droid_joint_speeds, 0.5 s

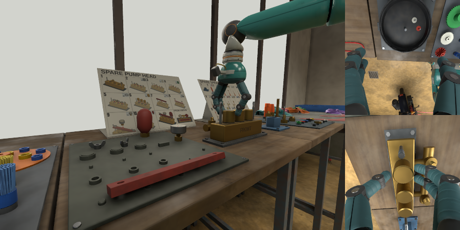R joints 97 112 -63 102 106 -87 18, 455 -477 95, 2 0 -100, 100 -1 2, 42, tips 0 -31 146, 12 29 147, -12 29 147. L joints 64 130 -29 101 -56 90 -81, 400 484 192, 0 0 -100, 0 -100 0, 126, tips 0 75 145, 12 -74 147, -12 -74 147. Torso joints 309. Base. Head -34 6. Camera 162 -52 128, 82 -56 -10, -57 -82 0

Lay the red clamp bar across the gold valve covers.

[0.06, -0.01, 0.10, -0.06, 0.02, -0.17, 0.00, 0.66, 0.000, 0.000, 0.000, 0.000, 0.000, 0.000, 0.000, 0.000, 0.000, 0.00, 0.00, 0.00, 0.00, 0.00, 0.00, 0.00, 0.00, 0.000, 0.000, 0.000, 0.000, 0.000, 0.000, 0.000, 0.000, 0.000, 0.000, 0.000, 0.000, 0.000, 0.00, 0.00]
